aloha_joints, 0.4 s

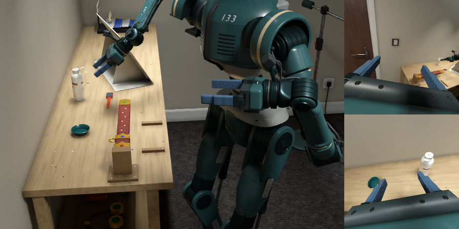R joints 49 115 -99 123 -24 -26 -56, 314 -551 184, 74 -28 -61, -35 -94 0, 83. L joints -2 33 47 130 -72 77 -38, 366 309 436, 67 -74 -7, -74 -66 -13, 110. Torso joints 470. Base. Camera 942 1068 890, -46 -75 -48, -85 53 -2
[-0.043, 0.575, 0.827, 2.268, -1.262, 1.349, -0.662, 1.00, 0.862, 2.007, -1.735, 2.151, -0.423, -0.459, -0.984, 0.75, 0.470, 0.000, 0.000, 0.000]

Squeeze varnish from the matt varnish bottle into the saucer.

[-0.043, 0.574, 0.827, 2.268, -1.263, 1.348, -0.662, 1.00, 0.897, 1.803, -1.853, 2.061, -0.376, -0.846, -0.848, 0.75, 0.470, 0.000, 0.000, 0.000]
